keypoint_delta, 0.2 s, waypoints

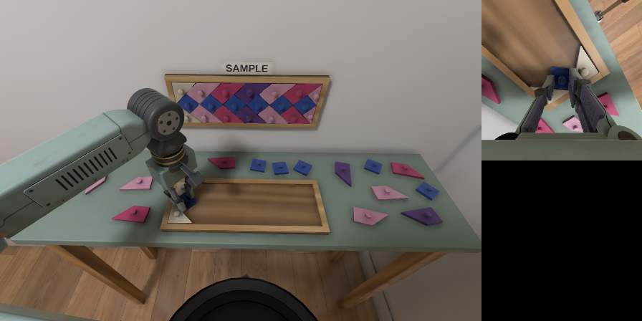R -139 475 314, 0 100 0, -64 0 -77, 25. Base. Camera 510, 0 74 67, 100 0 0

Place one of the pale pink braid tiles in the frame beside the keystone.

R500496500
